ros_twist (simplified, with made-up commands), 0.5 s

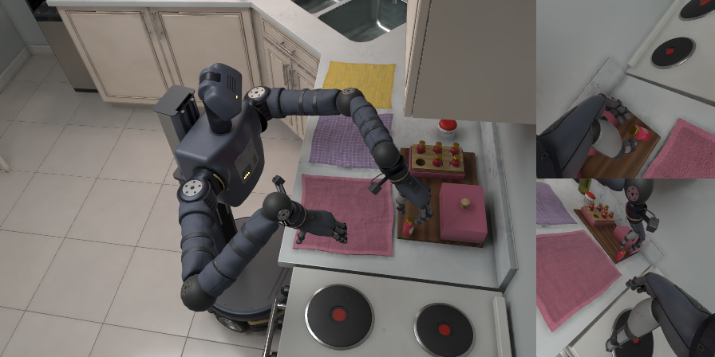R 469 -222 1082, 0 0 -100, 82 58 0, 96, tips 15 -12 123, 21 106 124, 4 106 125, -13 107 122, -28 104 102. L 674 -19 1014, 0 0 -100, -98 17 1, 34, tips 15 -22 124, 24 -71 125, 6 -72 125, -10 -40 66, -21 -39 59. Base. Camera 752 -866 2196, -35 54 -77, 90 42 -11

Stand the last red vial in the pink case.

right_twist: {linear: {x: 0.000, y: 0.000, z: 0.000}, angular: {x: 0.00, y: 0.00, z: 0.00}}
right_gripper: {position: 0.096}
right_thumb: {thumb_x: 0.000, thumb_y: 0.000, thumb_z: 0.000}
right_index: {index_x: 0.000, index_y: 0.000, index_z: 0.000}
right_middle: {middle_x: 0.000, middle_y: 0.000, middle_z: 0.000}
right_ring: {ring_x: 0.000, ring_y: 0.000, ring_z: 0.000}
right_little: {little_x: 0.000, little_y: 0.000, little_z: 0.000}
left_twist: {linear: {x: 0.000, y: -0.001, z: -0.040}, angular: {x: 0.00, y: 0.00, z: 0.00}}
left_gripper: {position: 0.034}
left_thumb: {thumb_x: 0.000, thumb_y: 0.000, thumb_z: 0.000}
left_index: {index_x: 0.000, index_y: 0.000, index_z: 0.000}
left_middle: {middle_x: 0.000, middle_y: 0.000, middle_z: 0.000}
left_ring: {ring_x: 0.000, ring_y: 0.000, ring_z: 0.000}
left_little: {little_x: 0.000, little_y: 0.000, little_z: 0.000}
cmd_vel: {linear: {x: 0.000, y: 0.000}, angular: {z: 0.000}}
